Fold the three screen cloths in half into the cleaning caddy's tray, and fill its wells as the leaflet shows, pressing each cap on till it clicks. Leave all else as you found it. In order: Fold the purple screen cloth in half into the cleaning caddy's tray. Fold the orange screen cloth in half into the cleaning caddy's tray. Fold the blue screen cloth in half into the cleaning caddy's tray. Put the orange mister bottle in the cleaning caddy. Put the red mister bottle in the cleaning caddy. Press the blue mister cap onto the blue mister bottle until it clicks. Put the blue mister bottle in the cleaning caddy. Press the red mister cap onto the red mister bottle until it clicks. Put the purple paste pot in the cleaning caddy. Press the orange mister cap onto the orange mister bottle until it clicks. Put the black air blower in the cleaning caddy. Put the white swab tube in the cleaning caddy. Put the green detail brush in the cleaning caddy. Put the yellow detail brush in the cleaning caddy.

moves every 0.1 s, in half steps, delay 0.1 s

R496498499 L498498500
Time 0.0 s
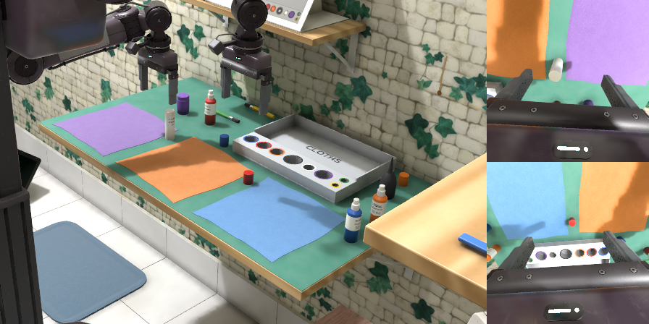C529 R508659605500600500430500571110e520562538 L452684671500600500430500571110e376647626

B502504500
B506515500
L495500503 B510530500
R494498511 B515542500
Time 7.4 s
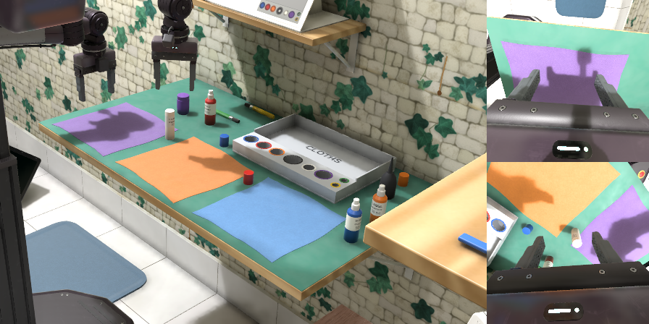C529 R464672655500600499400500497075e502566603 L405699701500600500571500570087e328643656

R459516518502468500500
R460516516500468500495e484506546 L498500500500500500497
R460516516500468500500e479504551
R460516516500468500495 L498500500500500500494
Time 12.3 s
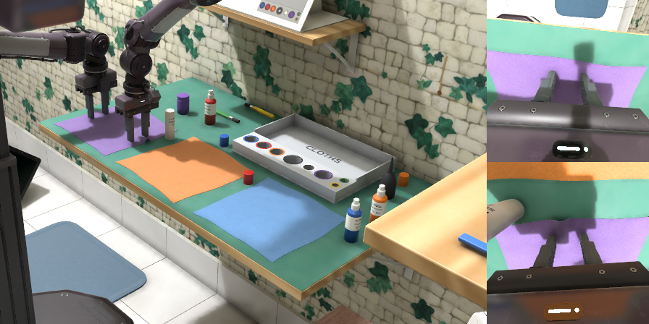C529 R438714668500600500429500429038e483596633 L405714702500600500571500571037e333644651

R498502498500500500493 L498504498500500500493
hold
hold
hold
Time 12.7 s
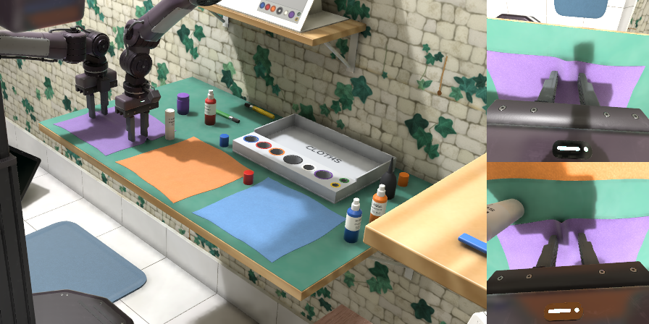C529 R438714668500600500429500429032e483596633 L405714702500600500571500571031e333644651

R500502498500500500493 L497504497500500500493
hold
hold
hold
R498502498500500500493 L498504498500500500494
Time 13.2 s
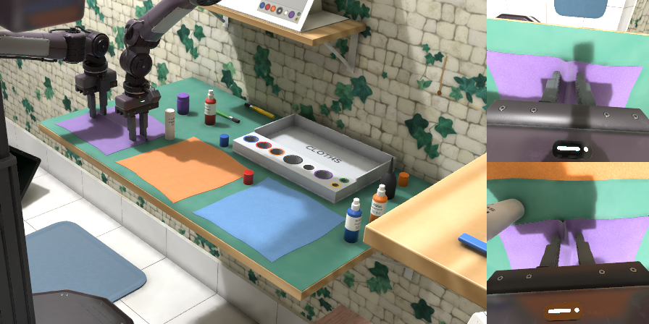C529 R438714668500600500429500429025e483596633 L405714701500600500571500571024e332644651

hold
hold
hold
R498502498500500500493 L498504498500500500492
hold
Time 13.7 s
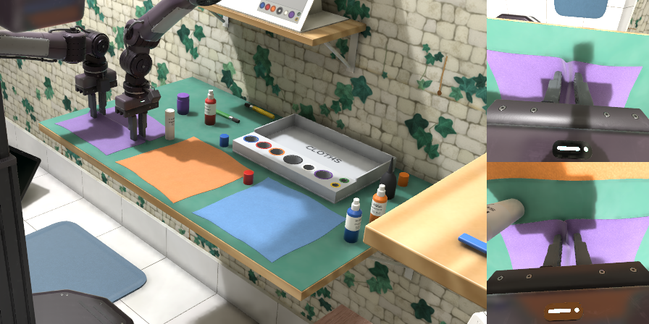C529 R438714668500600500429500429018e483596633 L405714701500600500571500571019e332644651

hold
hold
R499502496500500500496 L498504500500500500496
hold
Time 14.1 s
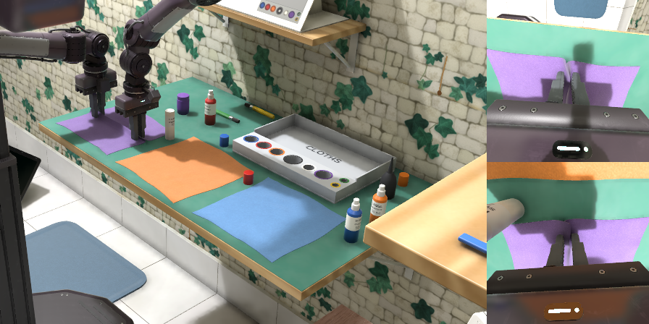C529 R438714668500600500429500429012e483596633 L405714701500600500571500571012e332644651

hold
hold
R499502496500502500495 L498504500500500500495
hold
hold
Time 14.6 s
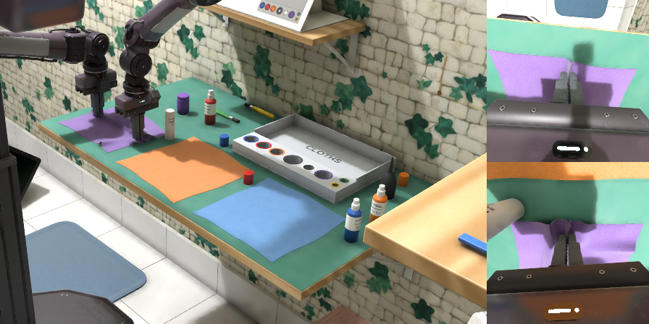C529 R438714668500600500429501430002e483596633 L405714701500600500571500571002e332644651

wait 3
R501494496 L498494500
R501482496 L498482498
R500464498500500500500 L498466498
R498452498 L497452497
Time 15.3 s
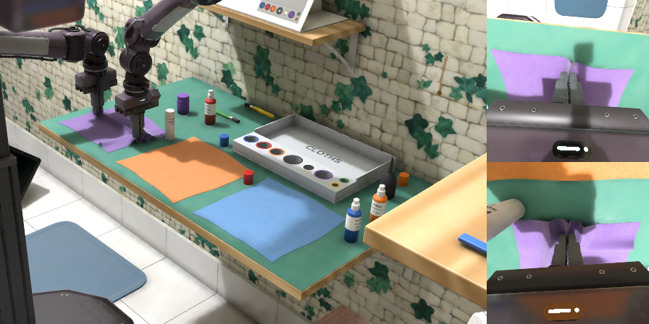C529 R438713668500600500429500430002e484595632 L405713701500600500571500571002e332644652

R500446498 L498446500
R500446498 L498444500
R500446498503500497500e510462502 L500444500503502497500e484498527
R502444498506500493500 L502444500508500493500e478496524
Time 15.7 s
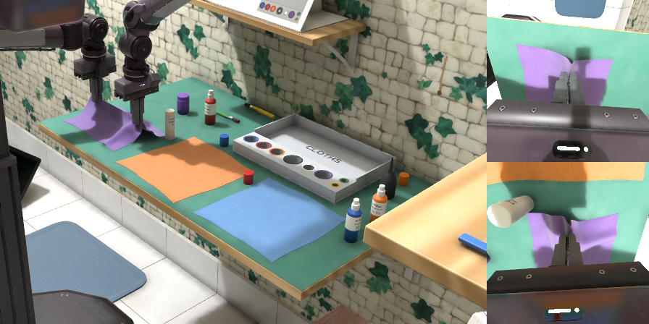C529 R438701668500600501429500430002e487589631 L405701701500600500571500571002e328643655

R502444498511500488500 L502444502512500490500e469490518
R502444500516500483500 L500444502516500485500e460486514
R504442501519500478500 L502444502521500480500
R503444503522500476500 L503444505523500478500
